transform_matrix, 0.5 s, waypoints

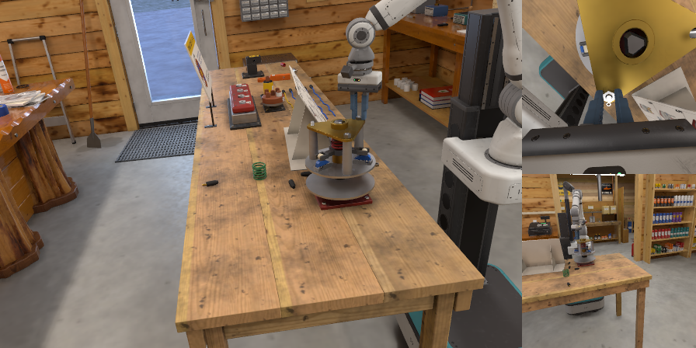R -17 -433 231, 0 0 -100, -52 -85 0, 16. Base. Camera 1104 -730 638, -89 0 -45, 5 99 -9
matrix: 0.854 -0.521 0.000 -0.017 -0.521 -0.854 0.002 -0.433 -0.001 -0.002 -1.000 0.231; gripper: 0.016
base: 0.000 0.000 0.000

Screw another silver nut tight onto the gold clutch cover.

matrix: 0.845 -0.535 0.001 -0.017 -0.535 -0.845 0.002 -0.433 -0.001 -0.002 -1.000 0.232; gripper: 0.028
